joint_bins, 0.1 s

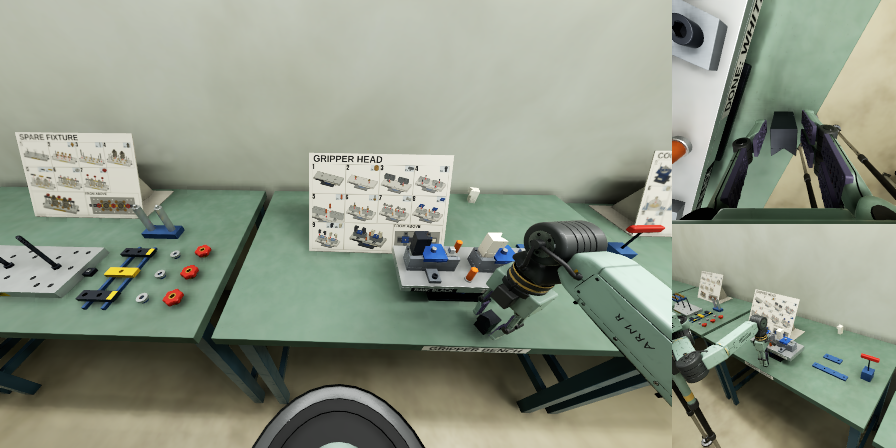R joints 111 97 -83 116 -81 93 73, 491 -341 43, 0 0 -100, -92 -40 0, 44. Torso joints 620. Base. Head 1 41. Camera 240 2 538, 76 2 -65, 2 -100 0

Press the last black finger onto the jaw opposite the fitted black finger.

128 128 128 128 128 128 128 8 128 128 128 128 128 128
